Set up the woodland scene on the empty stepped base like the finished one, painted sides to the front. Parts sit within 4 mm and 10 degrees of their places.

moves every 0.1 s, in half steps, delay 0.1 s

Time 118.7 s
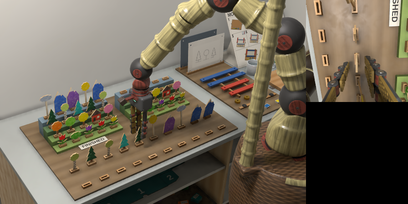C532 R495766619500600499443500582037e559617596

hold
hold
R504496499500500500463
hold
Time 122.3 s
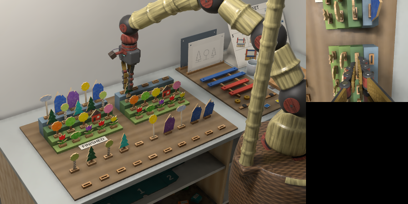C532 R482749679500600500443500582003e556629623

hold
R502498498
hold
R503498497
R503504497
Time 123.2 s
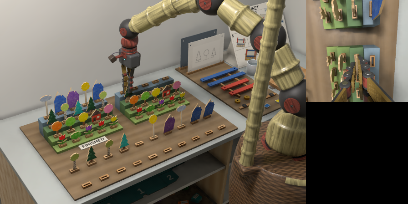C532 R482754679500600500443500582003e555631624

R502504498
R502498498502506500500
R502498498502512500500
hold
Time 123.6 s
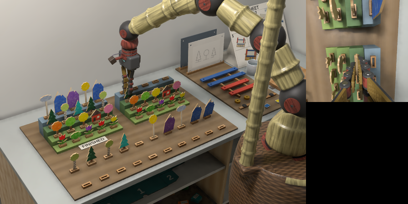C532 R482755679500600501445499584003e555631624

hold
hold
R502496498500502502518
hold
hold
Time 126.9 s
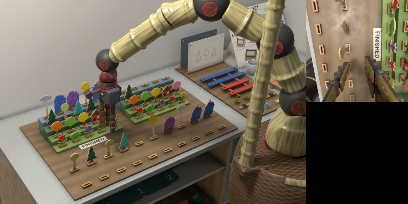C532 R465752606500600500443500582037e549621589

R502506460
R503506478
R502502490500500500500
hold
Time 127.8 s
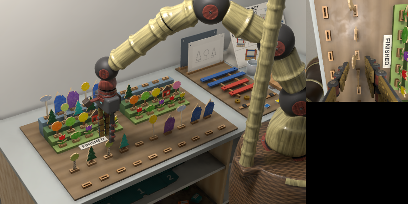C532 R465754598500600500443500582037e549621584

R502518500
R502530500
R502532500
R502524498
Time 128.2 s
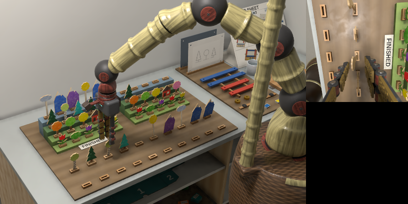C532 R465758598500600500443500582037e547624585

R504512499
hold
R502498498
hold
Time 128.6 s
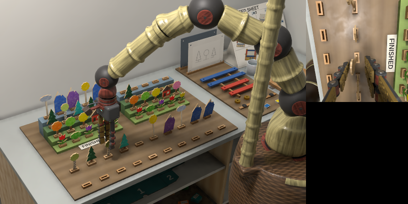C532 R465763598500600500443500582037e545626585

R502498498500500500463
hold
hold
hold
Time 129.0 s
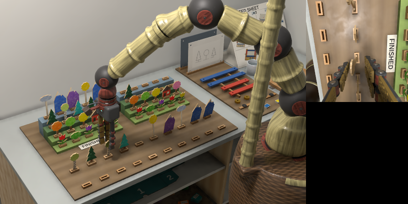C532 R465763598500600500443500582037e545626585

hold
hold
hold
hold
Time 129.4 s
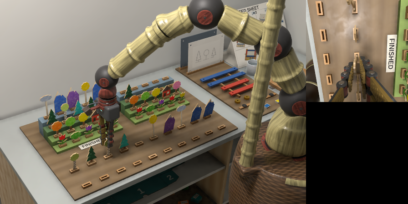C532 R465763598500600500443500582008e545626585

hold
hold
R502490498
R502478498
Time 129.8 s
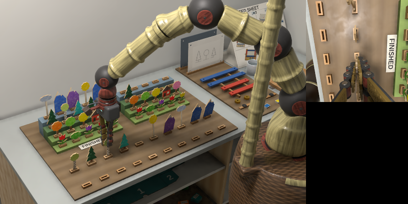C532 R465763598500600500443500582003e545626585

R502456498
R502430498
R507410508
R512402521
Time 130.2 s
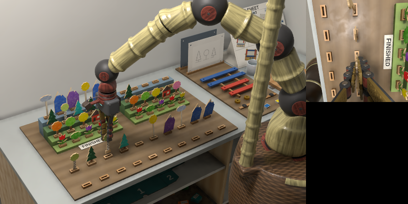C532 R465754598499600500443500582003e549621584

R518408541
R525422563
R534442579
R537456588
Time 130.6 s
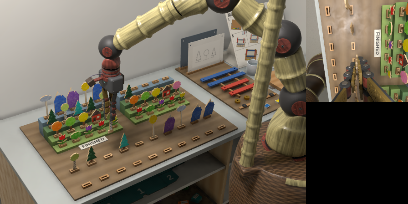C532 R469736607499600500443500582003e558612587

R538466592
R537476596
R536482598
R536488598
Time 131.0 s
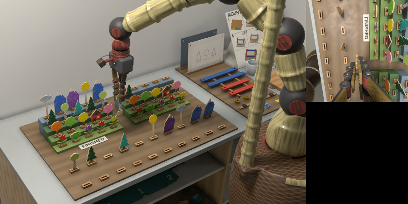C532 R477729627500600499443500582003e564609595

R536494598
R536498598
R534502599
R532506599
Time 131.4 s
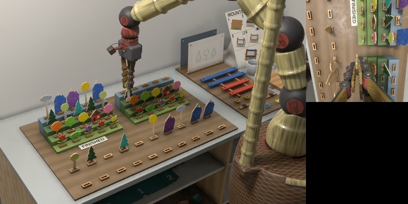C532 R484728649500600499443501582003e566610604

R530510598
R528514598
R525522595
R520534586
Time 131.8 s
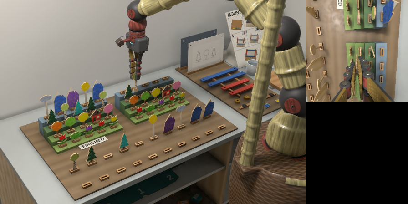C532 R490730671500600499443501582003e567614615

R516546567
R510550541504500501500
R504544517
R503528505
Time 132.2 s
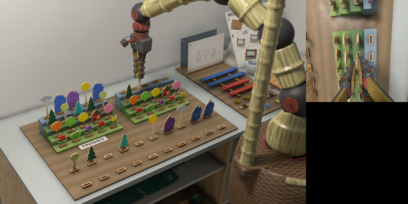C532 R494740686500600500443501582003e564622625

R502514498
hold
R502498498
hold
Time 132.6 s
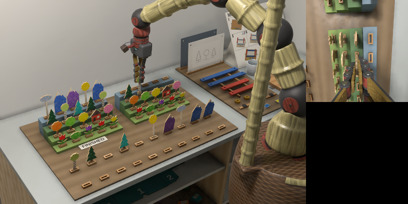C532 R494745687500600501443499582003e563624626

hold
R502504498
R502512498
R504516499
R504512499
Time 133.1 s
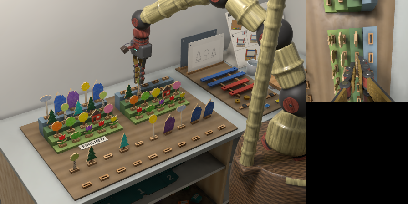C532 R494747687500600501443499582003e563625626

R505508497
R502504498
R502500498500506500500
R502498498500512500500
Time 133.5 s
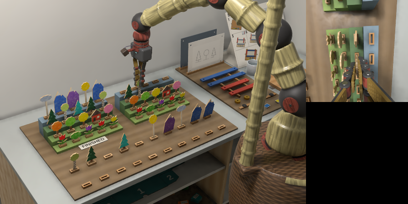C532 R494749687500600501443499582003e562626627

hold
hold
R502496498500502502518
hold
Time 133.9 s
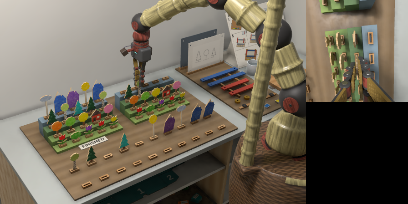C532 R494750687500600501447500585003e562626627

hold
hold
hold
R502496498500500500500
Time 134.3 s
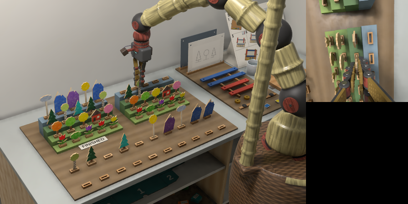C532 R494749687500600500447499585008e562626627

hold
hold
R505494497500500500513
R505484497
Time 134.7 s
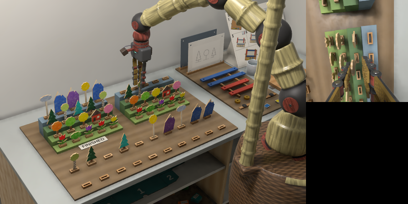C532 R494749687500600500447500585024e562626627

R502470498
R500452498
R498438491500498500500
R489442473
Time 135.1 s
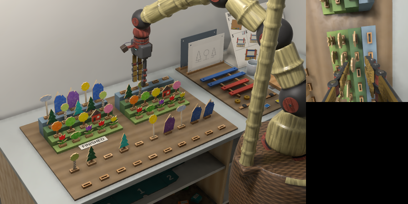C532 R494744687500600500447500585037e564624626

R481460453500498500500
R474484429
R472502410500498500500
R474518400
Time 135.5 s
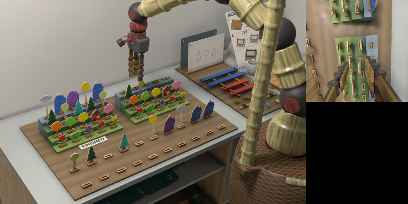C532 R489736678500600501446499584037e564619620

R478524401
R482528402498498500500
R486528401
R491528400
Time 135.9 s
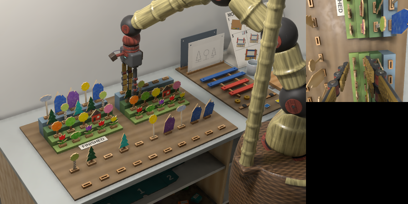C532 R483742656500600501445499584037e561617610

R493526398500498502500
R493524398
R497524397498498500500
R497520401
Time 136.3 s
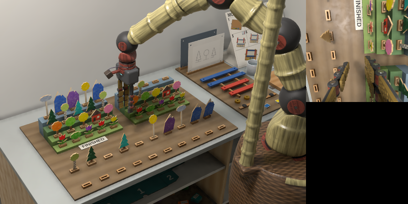C532 R481748634500600501444499583037e559616600

R500518406498498502500
R503514419
R503508437
R503506458
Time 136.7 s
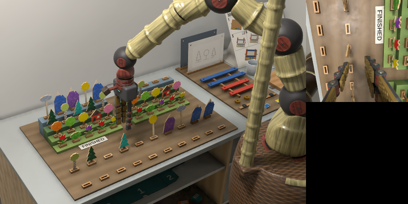C532 R480753615499600500443500582037e557616592

R503506476498498500500
R502502490
R503498497
hold
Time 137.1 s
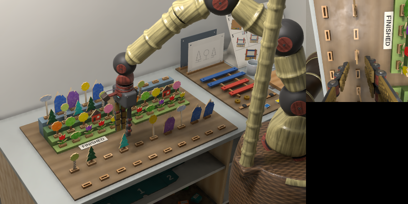C532 R480755608500600500442500582037e557616589

hold
R502504498
R502516500
R502532500
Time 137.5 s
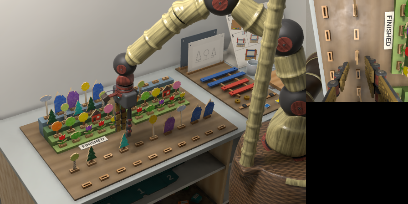C532 R480756608500600499442500582037e556616589

R500542498
R502540498
R504532499
R504520499
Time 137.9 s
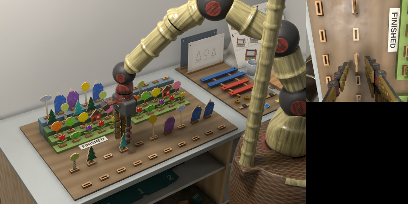C532 R480765608500600499442501582037e552621590

R504512499
R502502498
R502498498
R502496498502500500463
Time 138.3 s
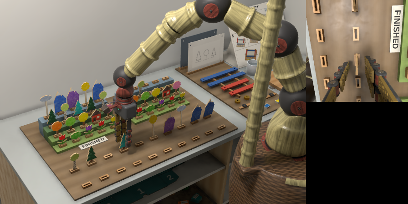C532 R480768608500600499442500582037e551623591

R502496498
hold
hold
hold
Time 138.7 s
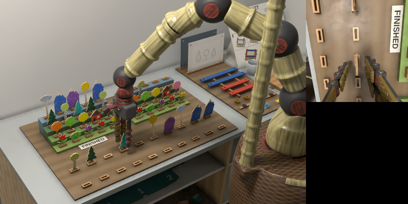C532 R480768608500600500442500582037e551623590

hold
hold
hold
hold
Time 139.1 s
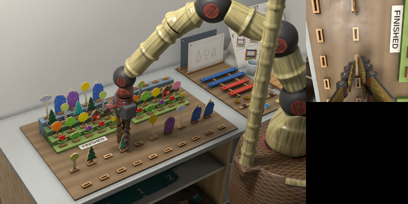C532 R480768608500600500442500582009e551623590

hold
hold
hold
R502494498
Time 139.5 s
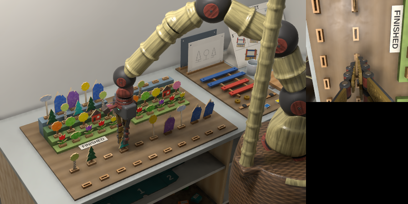C532 R480768608500600500442500582003e551623590

R502484498
R502468498
R502444500
R505428505
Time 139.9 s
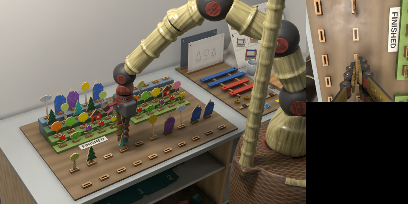C532 R480764608500600500442500582003e552621590

R513424527
R522430552
R527440575
R532450589
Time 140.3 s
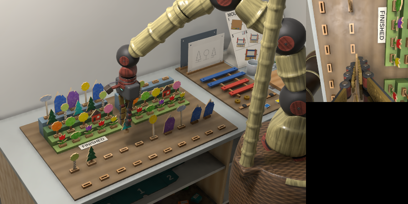C532 R483749616499600500442500582003e560613591

R535458595
R536462598
R536466600
R536470600
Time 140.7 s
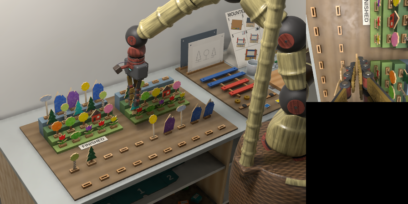C532 R490740638499600499442500582003e567610599

R534474601502500500500
R533478603
R533484605
R533488605
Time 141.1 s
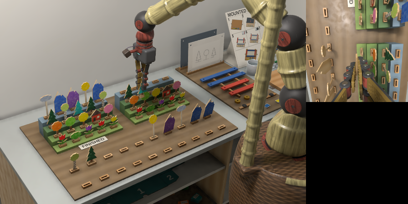C532 R497735660499600499442500582003e571610609

R531496605
R527506604
R524524597
R519540584
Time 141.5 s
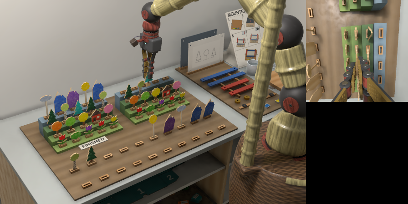C532 R504736683499600499442500582003e572614620

R512550560
R507552534
R503540513
R502524500
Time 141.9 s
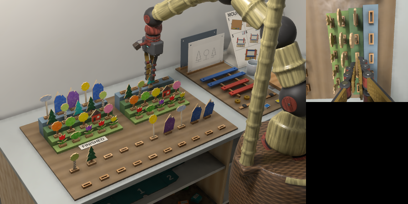C532 R506748695500600499442500582003e569623630

R501508496
R503502497
hold
hold
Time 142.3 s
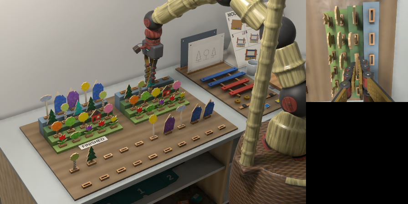C532 R506750695499600500442499582003e569625631

R502506498
R503514497
R503516497
R502514498
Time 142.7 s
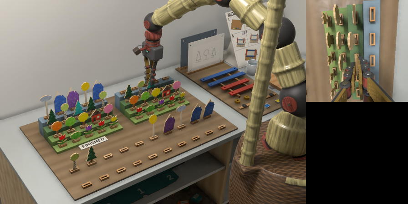C532 R506753695499600500442500582003e568626632

R502510498
R502504498
R502498498502506502500
R502498498502512502500
